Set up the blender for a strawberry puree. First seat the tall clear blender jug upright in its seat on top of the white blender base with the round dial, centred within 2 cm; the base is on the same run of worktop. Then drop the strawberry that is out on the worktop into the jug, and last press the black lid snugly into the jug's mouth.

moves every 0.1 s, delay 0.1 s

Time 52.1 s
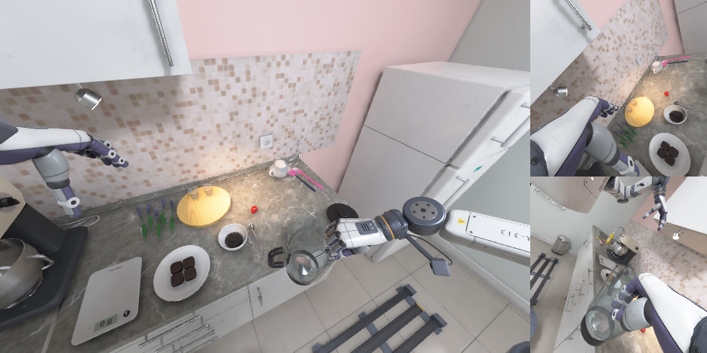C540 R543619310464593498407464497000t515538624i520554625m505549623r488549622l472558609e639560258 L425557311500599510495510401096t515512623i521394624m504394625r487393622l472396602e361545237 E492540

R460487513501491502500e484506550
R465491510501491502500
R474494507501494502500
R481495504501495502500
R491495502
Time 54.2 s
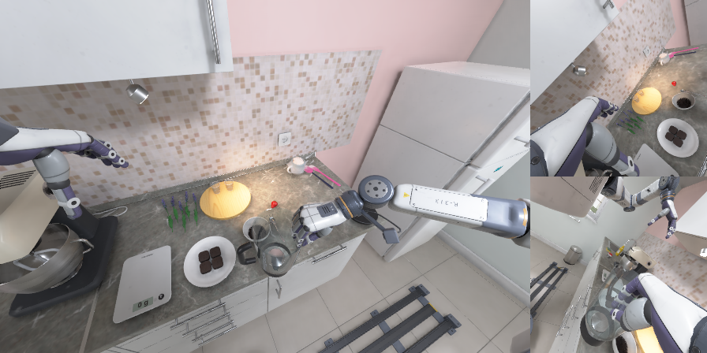C540 R524615315465593493408464482000t515538624i520554625m505549623r488549622l473558609e630563284 L425557311500599510495510401096t515512623i521394624m504394625r487393622l472396602e360545237 E492540

B487553512
B487558512
B486561513
Rt495533483m500499500r500498499l500497499 B486563513
B486566514
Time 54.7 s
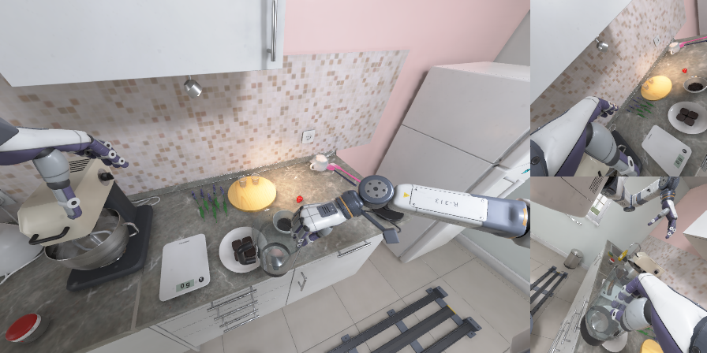C540 R524615315465593493408464482000t515538624i520554625m505549623r488549622l473558609e630563284 L425557311500599510495510401096t515512623i521394624m504394625r487393622l472396602e360545237 E492540

B486569515
B486572515
B488573515
R499497499 B488574515
B488576516
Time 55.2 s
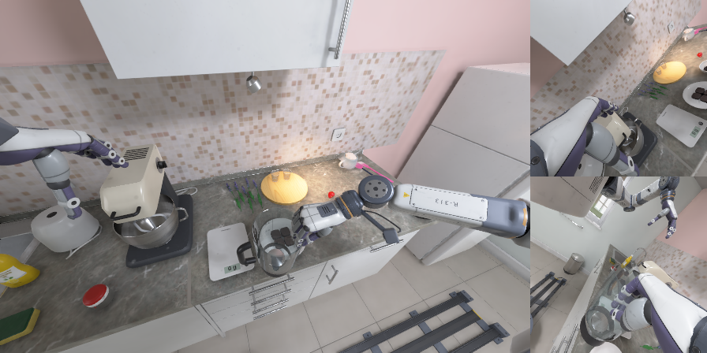C540 R524614315465593493408465482000t516538624i520554625m505549623r488548622l473556608e630563284 L425557311501599510495510401096t515512623i521394624m504394625r487393622l472396602e361545238 E492540

B489576516
B490578517
B491577516
B492577516
B493576516
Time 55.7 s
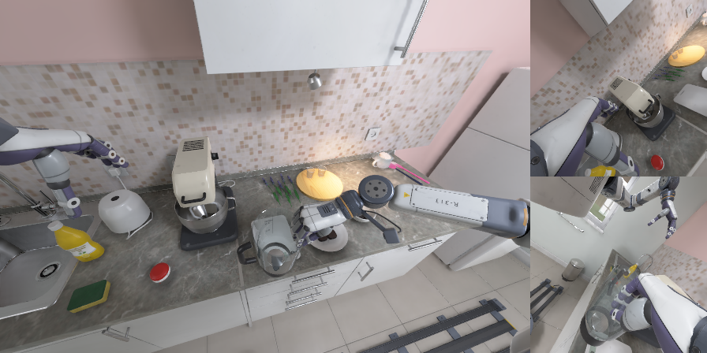C540 R524614315465593493408464482000t516538624i520554625m505549623r488548622l473556608e630563284 L425557311501599510495510401096t515512623i521394624m504394625r487393622l472396602e361545237 E492540

B494576516
B494575515
B495572514
B497571515
B498569515
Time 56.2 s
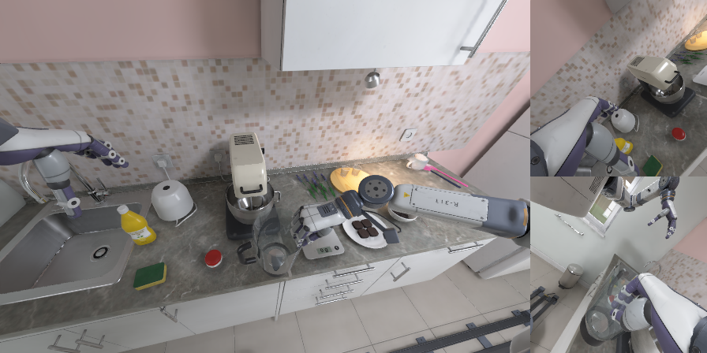C540 R524614315465594493408465482000t516538624i520554625m505549623r488548622l473556608e631563284 L425557311501599510495510401096t515512623i521394624m504394625r487393622l472396602e361545237 E492540

B498566514
B499563513
B500559512
B500555511
B500552511
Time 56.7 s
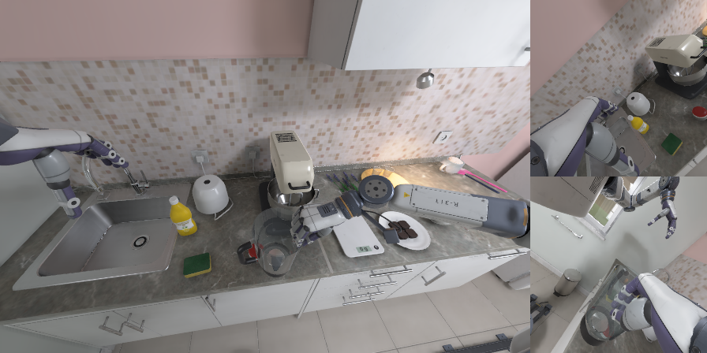C540 R525614315465594493408465482000t516538624i520554625m505549623r488548622l473556608e631563284 L425558311501599510495510401096t515512623i521394624m504394625r487393622l472396602e361545237 E492540

B501548510
B502544509
B502539508
B501536507
B501531506
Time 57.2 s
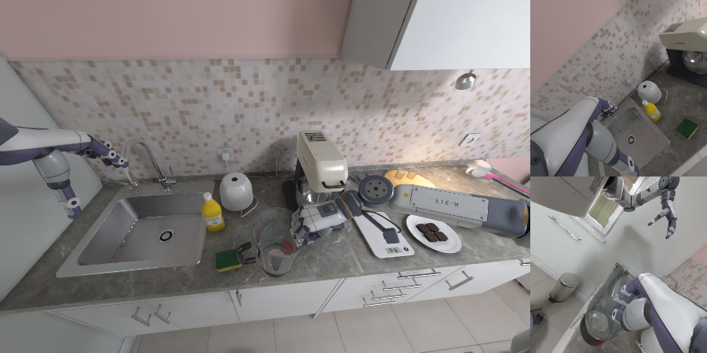C540 R524614315465594493408465482000t516538624i520554625m505549623r488548622l473556608e631563284 L425558311501599510495510401096t515512623i521394624m504394625r487393622l472396602e361545237 E492540

B502526506
B501520505
B500515503
Rt496533483m500498498l499499500 B501511502
hold
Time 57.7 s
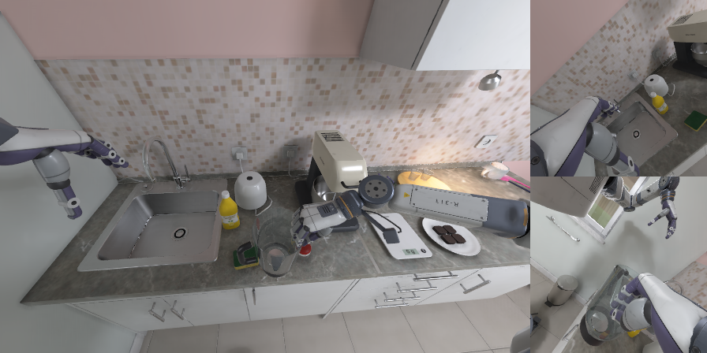C540 R525614315465594493408465482000t516538624i520554625m505549623r488548622l473556608e631563284 L425558311501599510495510401096t515512623i521394624m504394625r487393622l472396602e362545237 E492540

hold
hold
hold
hold
Rm500499500r501498498l500498500
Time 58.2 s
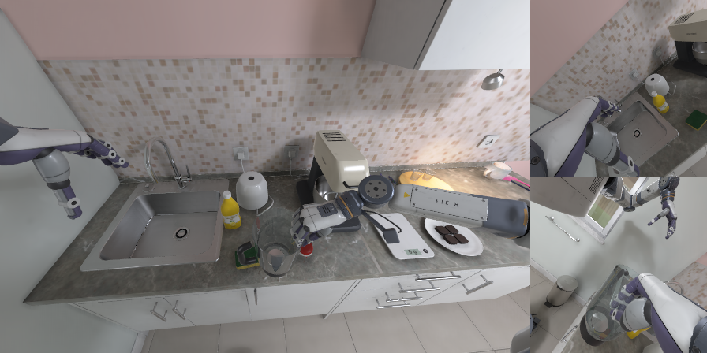C540 R524614315465593493408464482000t516538624i520554625m505549623r488548622l472557608e630563284 L425557311500599510495510401096t515512623i521394624m504394625r487393622l472396602e360545237 E492540

hold
Rr501497498
hold
hold
R500495506500501502500m500499499r500498499
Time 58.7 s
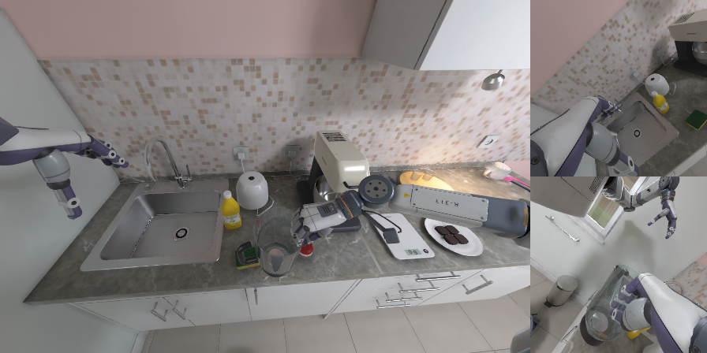C540 R524614315465593493408465482000t516538624i520554625m505549623r489548621l472557609e631563284 L425557311501599510495510401096t515512623i521394624m504394625r487393622l472396602e361545237 E492540

R498492513500503502500
R496488523501505502500
R496486530501506502500
R495482538501508502500
R494479544500510502500
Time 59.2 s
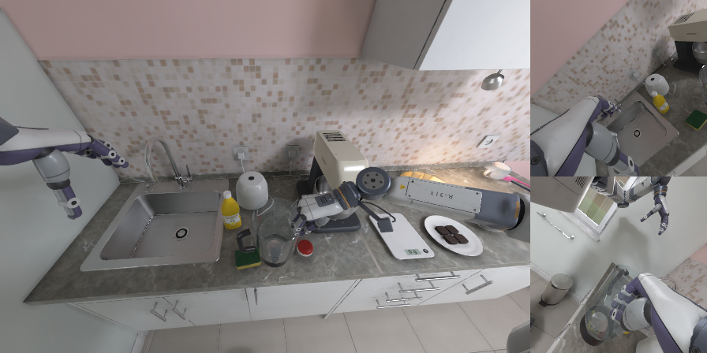C540 R523611324465593495407464487000t516538624i520554625m505549623r488548621l472556609e629563287 L425557311501599510495510401096t515512623i521394624m504394625r487393622l472396602e361545237 E492540

R494477548501511502500
R493477549501511502500
R492479547501510502500l501497499
R490481546501510503500
R488484546501510503500
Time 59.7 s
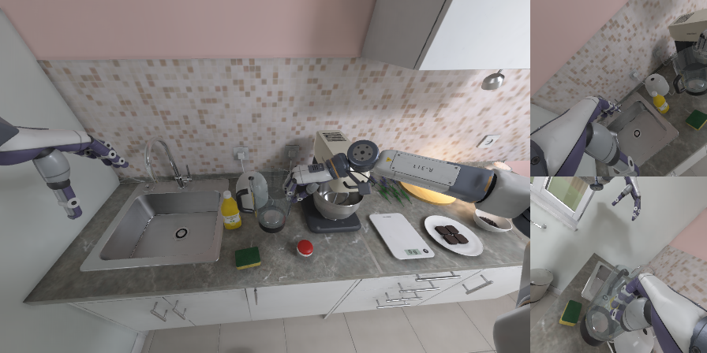C540 R520602347464593501407464504000t516538624i520554625m505549623r488548621l473556609e622560297 L425557311500599510495510401096t515512623i521394624m504394625r487393622l472396602e361545237 E492540

R486486547501511502500
R484488546500511502500
R481490546501511502500
R478494545501511502500
R476497544501511502500l500499500
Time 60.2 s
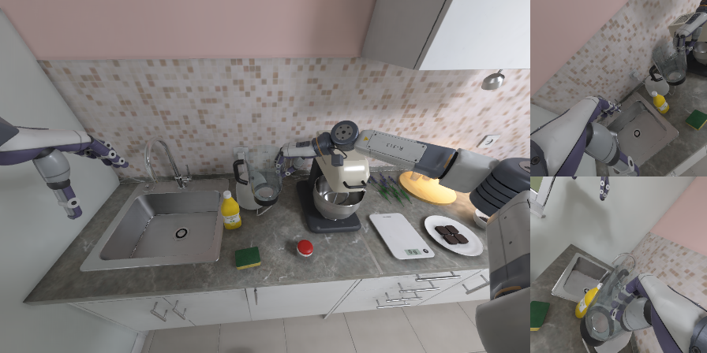C540 R512597371464593506409463521000t516538624i520554625m505549623r488548621l473556608e611558309 L425557311500599510495510401096t515512623i521394624m504394625r487393622l472396602e361545237 E492540

R475498545500511502500
R473500544500511502500
R472501544501511502500
R472501542501511502500
R477500535501509502500
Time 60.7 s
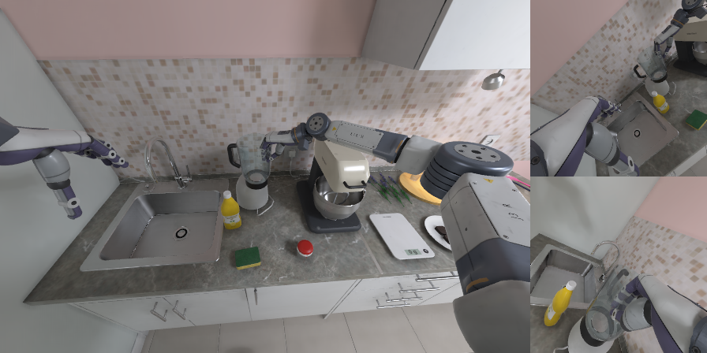C540 R499597393465593511415464538000t516538624i520553625m505549623r488548621l473556609e592557321 L425557311500599510495510401096t515512623i521394624m504394625r487393622l472396602e361545237 E492540

R484499526501507502500
R492499513
hold
hold
R502496498503501501500
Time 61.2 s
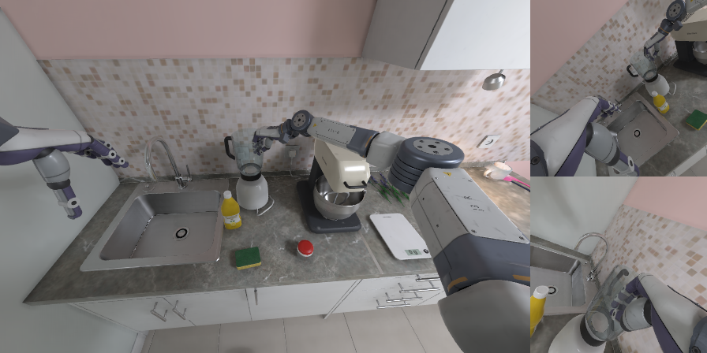C540 R492599405465593513419463546000t516538624i520553625m505549623r488548621l473556609e580558325 L425558311501600510495510401096t515512623i521394624m504394625r487393622l472396602e361545237 E492540

R501496499
hold
Rr500499500l499498499
hold
hold
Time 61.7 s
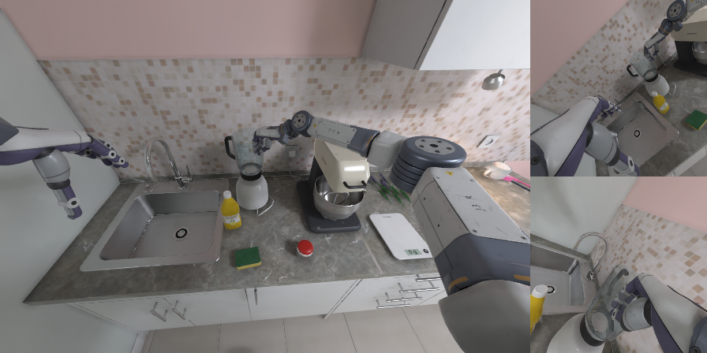C540 R492598405466593515419463546000t516538624i520554625m505549623r488548621l473556608e580557325 L425558311501600510495510401096t515512623i521394624m504394625r487393622l472396602e361545237 E492540

R500496498
hold
R500496498r500498499
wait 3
R502504499
R502511499
R502514499
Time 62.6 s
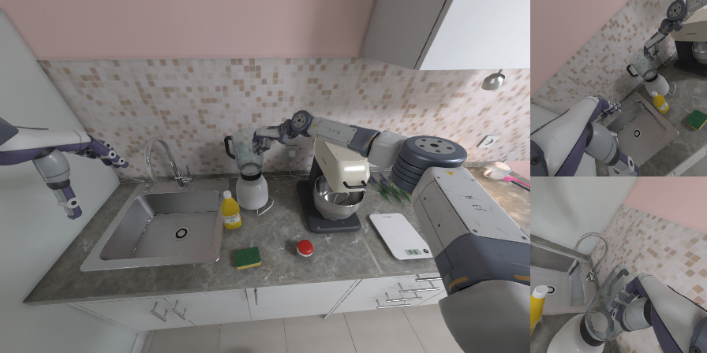C540 R492599405466593515419463546000t516538624i520554625m505549623r488548621l473556608e580557325 L425557311501599510495510401096t515512623i521394624m504394625r487393622l472396602e361545237 E492540

R502511500502499502500
R501507499
R501505498
R500500498
hold
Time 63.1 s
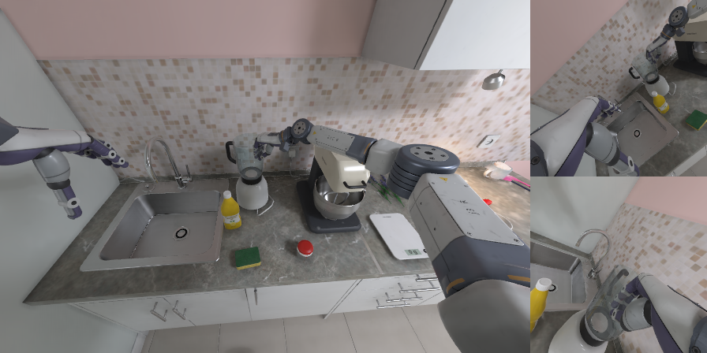C540 R492605405465592515419462545000t516538624i520553625m505549623r488548621l473556608e581561325 L425557311501600510495510401096t515512623i521394624m504394625r487393622l472396602e361545237 E492540

hold
hold
hold
R500501499499500500500t496518493i499487495r500499500l500499500
Rt500499500i500499500m500499500r500499500l501500500
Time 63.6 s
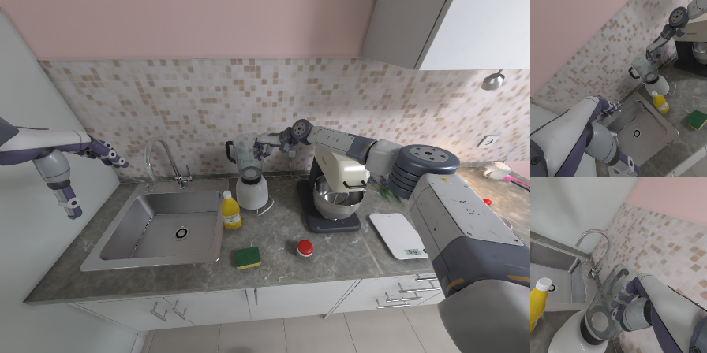C540 R492605405465592515419462545000t516538624i520554625m505549623r488548621l473556608e581562325 L425557311501599510495510401096t515512623i521394624m504394625r487393622l472396602e361545237 E492540

Rt500498500i500502500m500502500r500502500l500502500
Rt500496500i501503500m500504500r500503499l499504500
Rt499491499i500510499m500509500r499515500l499510500
R501501500t499481500i500516499m500522502r500520501l499518501
Rt499485500i501520498r501516500l500514501
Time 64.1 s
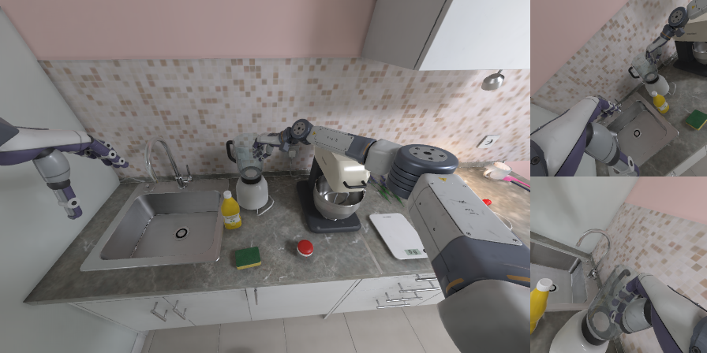C540 R492605405465593514419462546009t516533624i520560626m505554623r487554621l472561608e580562325 L425557311501599510495510401096t515512623i521394624m504394625r487393622l472396602e361545237 E492540

Rt500492500i501516498m500513501r501510500l500510501
Rt500498500i501504500m499505500r500507500
Ri500497501l500502500
R500491500t500492500i500503501m500509500r500511500l501507500
R500476500
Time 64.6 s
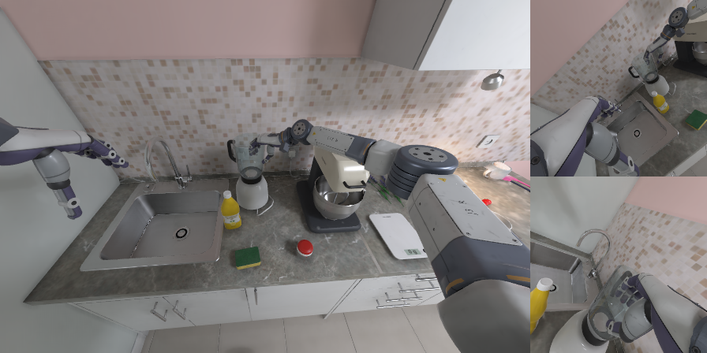C540 R492605405465593514419462546042t515519624i521577625m504574625r488574622l472577609e580562326 L425557311501599510495510401096t515512623i521394624m504394625r487393622l472396602e361545237 E492540

R500463500l500506500
R500458499
R501459498t500494500i500505500m500506500r500506500l500504500
R503461496
R509466486501498501500
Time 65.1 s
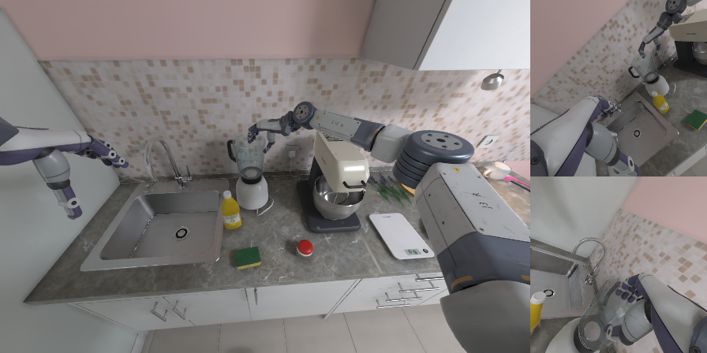C540 R492589405465592515419462546058t515510624i521583625m504583625r488584622l473586610e581553325 L425557311501599510495510401096t515512623i521394624m504394625r487393622l472396602e361545238 E492540

R518471471503496502500l500502499
R525477459503495503500
R528479453503494503500
R527481450503494504500
R525482450503494504500
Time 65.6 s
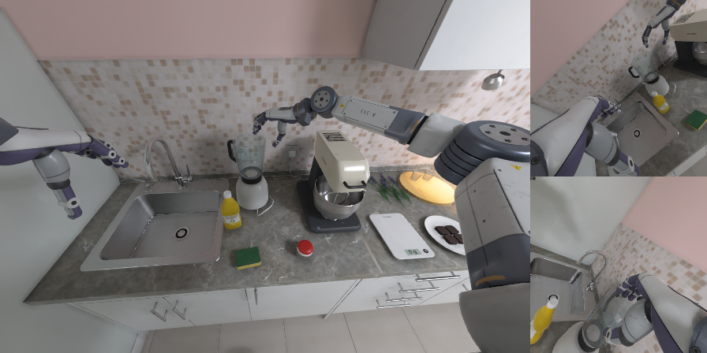C540 R501575390461591516418458539066t515506624i521587625m504588625r488588622l473589609e597546317 L425557311501599510495510401096t515512623i521394624m504394625r487393622l472396602e361545237 E492540

R524482450502494503500
R523483450502494503500
R518487460501495503500
R510493477
R503498494
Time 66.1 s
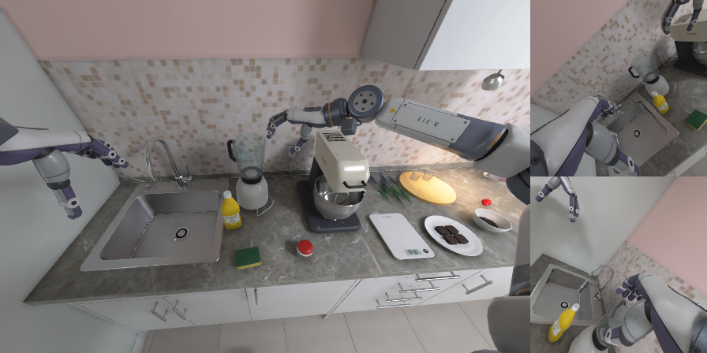C540 R513567367454587517418452529066t515506624i521587625m504588625r488588622l473589609e617547302 L425557311501599510495510401096t515512623i521394624m504394625r487393622l472396602e361545237 E492540

hold
hold
R499501501500500500500
hold
B500499500
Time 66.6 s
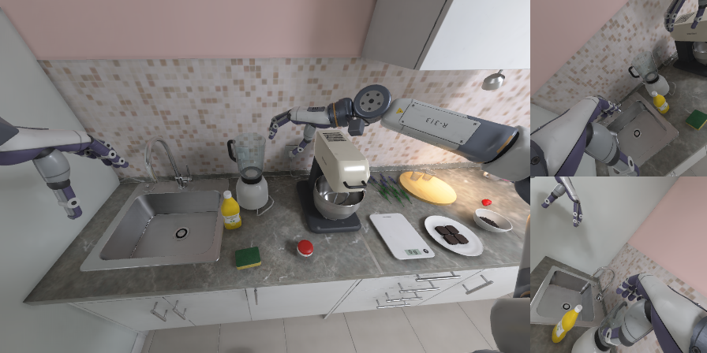C540 R513566365454587516418451529066t515506624i521587625m504588625r488588622l473589609e618547300 L425558311501599510495510401096t515512623i521394624m504394625r487393622l472396602e361545237 E492540

B500496499
B499491497
R501500501 B499486496
B499481495
B498477494
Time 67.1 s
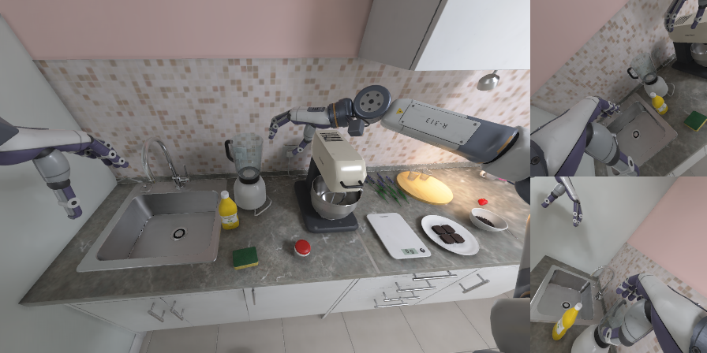C540 R513566365454587516418451529066t515506624i521587625m504588625r488588622l473589609e619547301 L425558311501599510495510401096t515512623i521394624m504394625r487393622l472396602e362545237 E492540

B498472492
B499468490
B499463489
B498459489
B498454487
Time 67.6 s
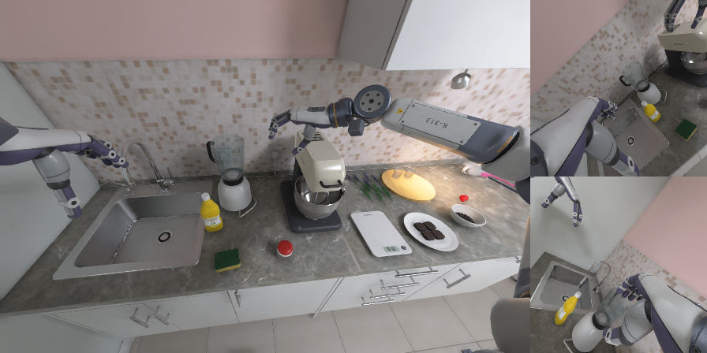C540 R513566365454587516418451529066t515506624i521587625m504588625r488588622l473589609e618547301 L425557311501599510495510401096t515512623i521394624m504394625r487393622l472396602e361545238 E492540

B499451486
B500448485
B500444484
B500440483
B501436482
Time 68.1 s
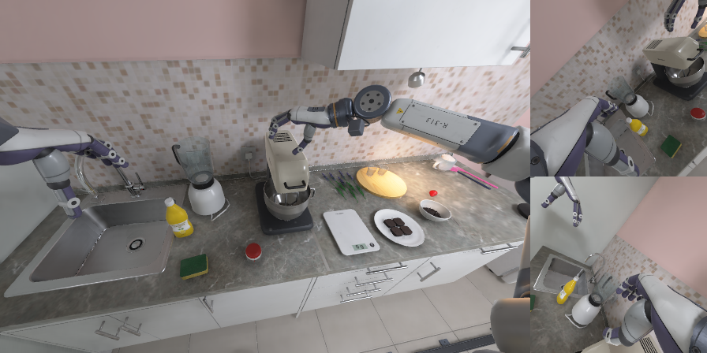C540 R513566365454587516418451529066t515506624i521587625m504588625r488588622l473589609e618547301 L425557311501599510495510401096t515512623i521394624m504394625r487393622l472396602e361545238 E492540

B502434482
B503432481
B504430480
B506427480
B507426480
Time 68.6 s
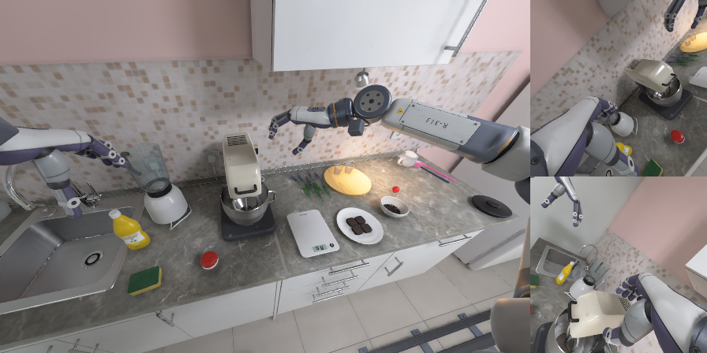C540 R513566365454587516418451529066t515506624i521587625m504588625r488588622l473589609e618547301 L425557311501599510495510401096t515512623i521394624m504394625r487393622l472396602e361545238 E492540

B507424479
B509423478
B511423478
B512423478
B513422478
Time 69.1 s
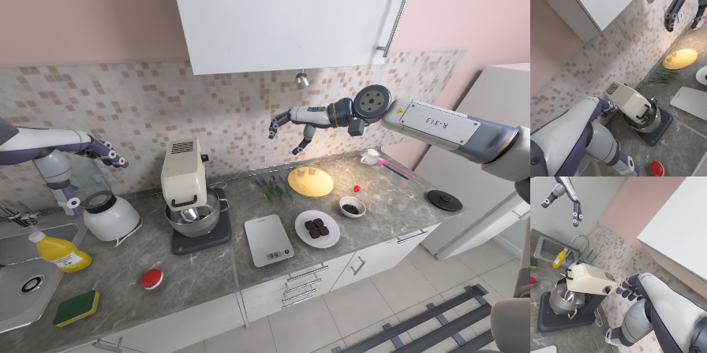C540 R513566365454587516418451529066t515506624i521587625m504588625r488588622l473589609e618547301 L425557311500599510495510401096t515512623i521394624m504394625r487393622l472396602e360545238 E492540

B514423478
B515425479
B516425479
B517426479
B518428479
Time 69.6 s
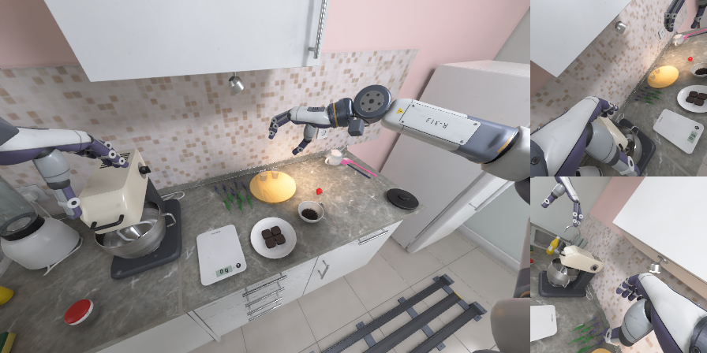C540 R513566365454587516418451529066t515506624i521587625m504588625r488588622l473589609e622547301 L425557311500599510495510401096t515512623i521394624m504394625r487393622l472396602e364545240 E492540

B519430480
B519433481
B519436481
B519439482
B519442483
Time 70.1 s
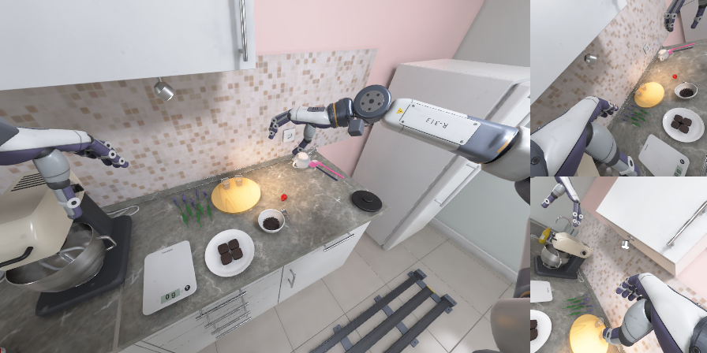C540 R513566365454587516418451529066t515506624i521587625m504588625r488588622l473589609e618547300 L425557311500600510495510401096t515512623i521394624m504394625r487393622l472396602e360545237 E492540

B518446484
B518449484
B518453486
B517456487
B516460488
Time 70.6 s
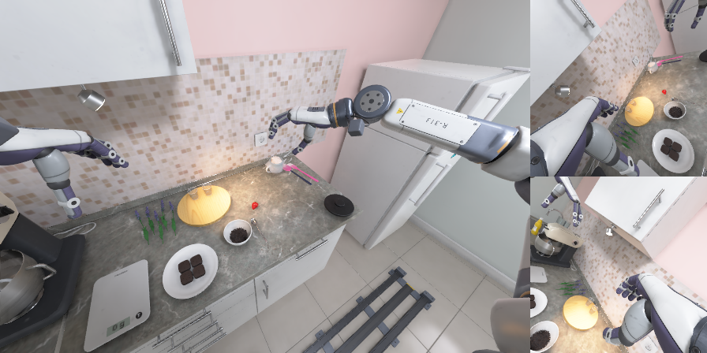C540 R513566365454587516418451529066t515506624i521587625m504588625r488588622l473589609e618547301 L425557311500599510495510401096t515512623i521394624m504394625r487393622l472396602e360545237 E492540

B515464488
B513468490
B511472492
B510476493
B509481494
